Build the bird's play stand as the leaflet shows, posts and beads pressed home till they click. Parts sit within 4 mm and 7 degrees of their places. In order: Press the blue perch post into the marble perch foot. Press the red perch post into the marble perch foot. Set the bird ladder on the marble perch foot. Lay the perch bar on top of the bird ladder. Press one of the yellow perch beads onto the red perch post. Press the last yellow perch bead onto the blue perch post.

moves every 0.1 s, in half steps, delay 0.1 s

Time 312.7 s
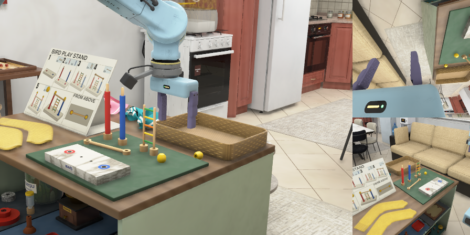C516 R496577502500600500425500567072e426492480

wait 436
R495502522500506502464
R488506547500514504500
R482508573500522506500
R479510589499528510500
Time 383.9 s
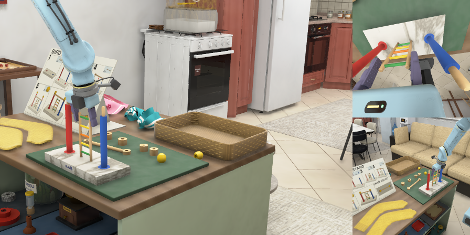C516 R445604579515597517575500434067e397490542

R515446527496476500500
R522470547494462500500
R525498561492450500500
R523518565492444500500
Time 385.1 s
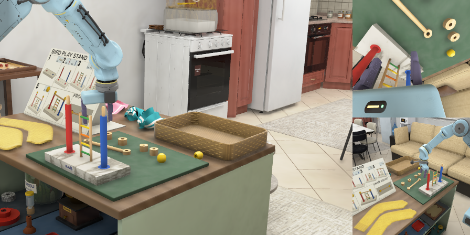C516 R451610611502600510594495534067e411508556

R493552552492444500500
R493552552492446498500
R494550548492450498500
R496538536494462500500
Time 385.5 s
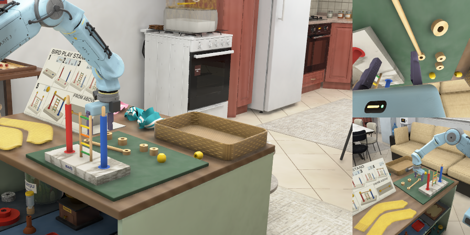C516 R450623624500600503568498574067e415522565

R497526526496474500500
R499512512500488500500
R498504504500496500500
hold
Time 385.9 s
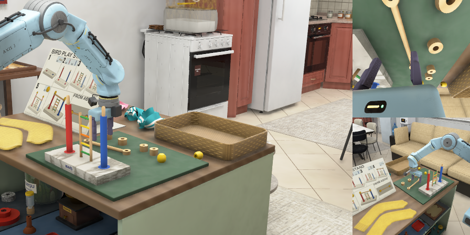C516 R449628628500600500554500584067e416531570

hold
R498520498500500500460
R498540498
R498550498
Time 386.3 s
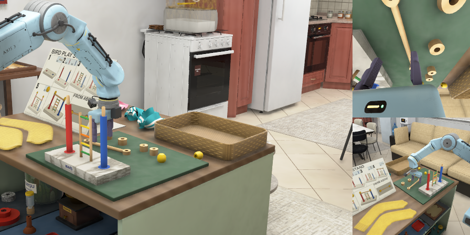C516 R449631628500600500554500584060e416532570

R498542498
R496526496
R496512494
hold
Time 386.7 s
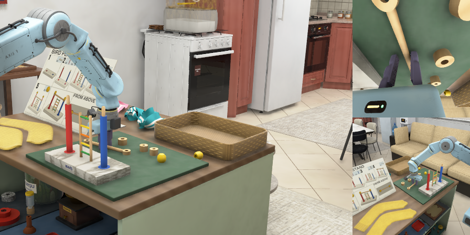C516 R448638628500600500554500584027e417537572

hold
hold
R498500500500500498473
hold
R500500500500500500500
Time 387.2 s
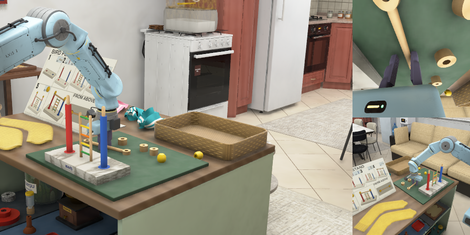C516 R448638627501600500554499584023e416536572

hold
hold
hold
R500488500
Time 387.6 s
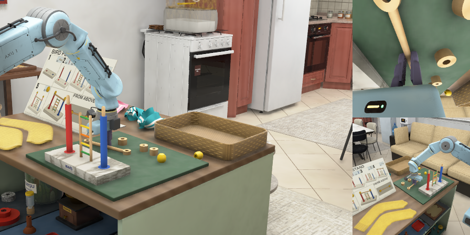C516 R448638627500600500554500584010e416536572

R500468500
R501444490500502500500
R501424474500504500500
R502412458500506500500e496422456
